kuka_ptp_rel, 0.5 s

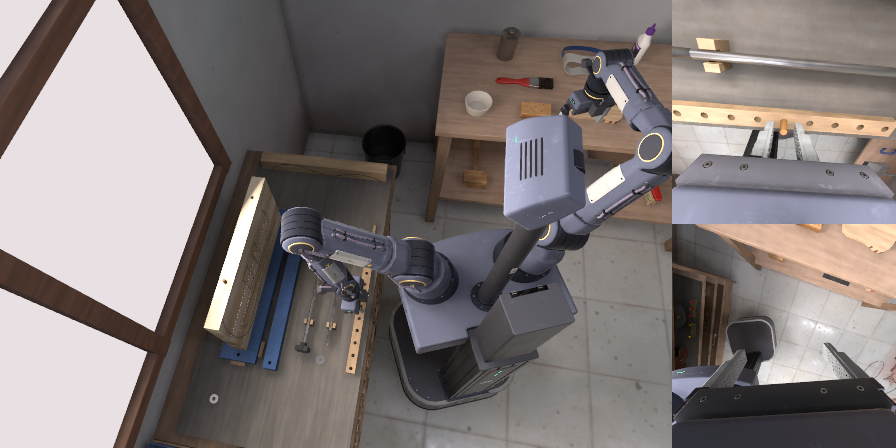R joints 9 -1 -4 98 -20 79 -10, 355 -371 400, 0 0 -100, 0 -100 0, 110. L joints 72 33 -11 140 30 0 -42, 75 356 51, -8 -20 -98, 92 -38 0, 28. Torso joints 595. Base. Camera -368 391 1517, 46 -1 -89, -20 -98 -9

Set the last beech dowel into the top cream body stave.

L: GRIP(0.3)
